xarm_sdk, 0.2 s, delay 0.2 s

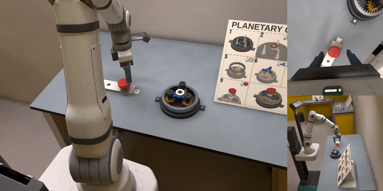R 472 126 91, 0 -1 -100, -82 -58 0, 76. Camera -187 -273 710, 64 33 -70, 39 -92 -7
arm.set_servo_cartesian([472.2, 126.3, 91.4, 179.8, -0.3, -54.9])
arm.set_gripper_position(587)

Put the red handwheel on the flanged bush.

arm.set_servo_cartesian([466.6, 144.1, 65.6, 180.0, 0.1, -54.9])
